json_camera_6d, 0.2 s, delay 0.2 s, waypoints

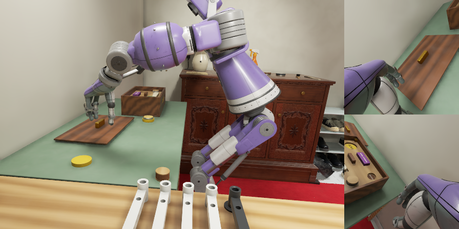R -92 -295 1484, -3 96 26, -92 7 -38, 26, tips 15 26 124, 24 67 125, 6 68 125, -10 40 66. L -224 12 729, -4 96 28, 84 19 -51, 64, tips 15 -7 125, 24 -86 125, 6 -86 126, -10 -40 66. Base. Camera 1072, 4 -96 -27
{"right": {"position": [-0.092, -0.295, 1.484], "rotation": [0.380, 0.254, -0.889, -0.924, 0.068, -0.376], "gripper": 0.026, "thumb": [0.015, 0.026, 0.124], "index": [0.024, 0.067, 0.125], "middle": [0.006, 0.068, 0.125], "ring": [-0.010, 0.040, 0.066]}, "left": {"position": [-0.224, 0.012, 0.729], "rotation": [0.543, -0.217, 0.812, 0.839, 0.185, -0.512], "gripper": 0.064, "thumb": [0.015, -0.007, 0.125], "index": [0.024, -0.086, 0.125], "middle": [0.006, -0.086, 0.126], "ring": [-0.010, -0.040, 0.066]}, "base": [0.000, 0.000, 0.000]}

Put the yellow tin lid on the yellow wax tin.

{"right": {"position": [-0.093, -0.296, 1.484], "rotation": [0.386, 0.256, -0.886, -0.922, 0.070, -0.381], "gripper": 0.026, "thumb": [0.015, 0.026, 0.125], "index": [0.024, 0.067, 0.126], "middle": [0.006, 0.068, 0.126], "ring": [-0.010, 0.040, 0.066]}, "left": {"position": [-0.244, 0.046, 0.640], "rotation": [0.501, -0.221, 0.837, 0.865, 0.173, -0.472], "gripper": 0.064, "thumb": [0.015, -0.007, 0.125], "index": [0.024, -0.086, 0.125], "middle": [0.006, -0.086, 0.126], "ring": [-0.010, -0.041, 0.065]}, "base": [0.000, 0.000, 0.000]}
